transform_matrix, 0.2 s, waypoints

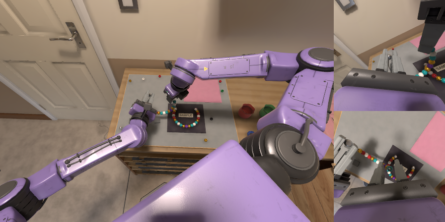R 438 -279 958, 27 -1 -96, 12 -99 4, 30. L 494 -193 972, 72 -68 -14, -63 -56 -54, 13. Base. Head -32 58. Camera 108 -37 1503, 44 -28 -85, -54 -84 0
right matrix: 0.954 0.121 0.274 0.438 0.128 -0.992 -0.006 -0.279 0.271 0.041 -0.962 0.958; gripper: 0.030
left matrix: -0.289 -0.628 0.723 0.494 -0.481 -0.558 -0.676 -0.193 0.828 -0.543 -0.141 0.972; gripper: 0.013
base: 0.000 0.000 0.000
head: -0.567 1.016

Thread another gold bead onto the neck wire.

right matrix: 0.954 0.121 0.274 0.440 0.128 -0.992 -0.007 -0.278 0.271 0.042 -0.962 0.963
left matrix: -0.288 -0.628 0.723 0.494 -0.480 -0.558 -0.677 -0.193 0.829 -0.542 -0.141 0.972; gripper: 0.000
